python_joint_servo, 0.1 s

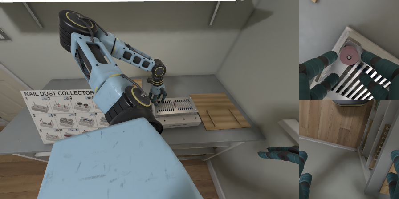R joints 108 22 -87 99 108 -97 -12, 411 -22 275, 0 0 -100, 0 100 0, 112, tips 19 -66 131, 19 66 131, -19 66 131, -19 -66 131. L joints 44 128 -71 132 102 -56 -155, 245 448 101, 3 -8 -100, 94 34 0, 32, tips 19 24 131, 19 -24 131, -19 -23 131, -19 24 131. Torso joints 700. Base. Head 72 49. Camera 76 76 577, 20 63 -75, 95 -30 0
right.servo_j([1.882, 0.383, -1.518, 1.722, 1.884, -1.691, -0.205])
right.gripper.move(0.112)
right.move_thumb(0.019, -0.066, 0.131)
right.move_index(0.019, 0.066, 0.131)
right.move_middle(-0.019, 0.066, 0.131)
right.move_ring(-0.019, -0.066, 0.131)
left.servo_j([0.771, 2.225, -1.244, 2.312, 1.788, -0.976, -2.710])
left.gripper.move(0.032)
left.move_thumb(0.019, 0.024, 0.131)
left.move_index(0.019, -0.024, 0.131)
left.move_middle(-0.019, -0.023, 0.131)
left.move_ring(-0.019, 0.024, 0.131)
torso.move(0.700)
base.move(0.000, 0.000, 0.000)
head.move(1.262, 0.851)

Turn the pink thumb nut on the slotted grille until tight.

left.servo_j([0.748, 2.229, -1.230, 2.310, 1.783, -0.945, -2.419])
left.move_middle(-0.019, -0.023, 0.130)
left.move_ring(-0.019, 0.023, 0.131)
